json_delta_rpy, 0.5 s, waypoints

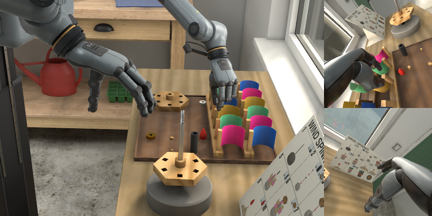R 465 -295 379, 22 1 -98, 97 6 22, 96, tips 17 -13 122, 29 106 123, 6 107 125, -18 107 121. L 517 294 113, 1 -6 -100, -67 74 -6, 12, tips 17 -26 124, 25 -66 125, 6 -44 75, -13 -40 66. Base. Camera 828 -1047 812, -31 83 -47, 93 36 2

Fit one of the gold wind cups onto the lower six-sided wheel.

{"right": {"position": {"x": 0.1, "y": 0.1, "z": -0.3}, "thumb": {"thumb_x": 0.0, "thumb_y": 0.1, "thumb_z": 0.0}, "index": {"index_x": 0.0, "index_y": -0.1, "index_z": 0.0}, "middle": {"middle_x": 0.0, "middle_y": -0.1, "middle_z": 0.0}, "ring": {"ring_x": 0.0, "ring_y": -0.1, "ring_z": 0.0}}, "left": {"position": {"x": -2.0, "y": -0.4, "z": -32.1}, "rotation": {"roll": 0.0, "pitch": -0.1, "yaw": 0.4}, "grip": 0.03, "thumb": {"thumb_x": 0.0, "thumb_y": -7.1, "thumb_z": 0.0}, "index": {"index_x": -0.1, "index_y": 6.0, "index_z": 0.0}, "middle": {"middle_x": 0.0, "middle_y": -0.2, "middle_z": -0.3}, "ring": {"ring_x": 0.0, "ring_y": 0.0, "ring_z": 0.1}}, "base": {"forward": -0.1, "left": 0.0, "turn_left": 0.0}}
